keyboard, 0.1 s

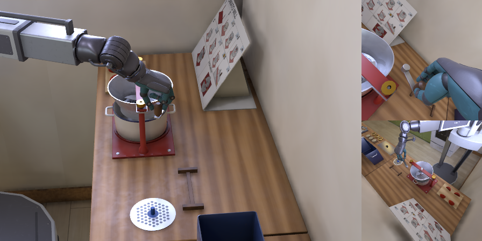R -71 924 1375, 0 100 2, 96 -1 26, 16, tips 15 32 122, 24 61 122, 6 66 123, -8 28 64, -17 31 57. Base. Camera 1142, 0 58 81, 100 0 0

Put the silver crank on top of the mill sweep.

> a6 r11 w18 q4 x15
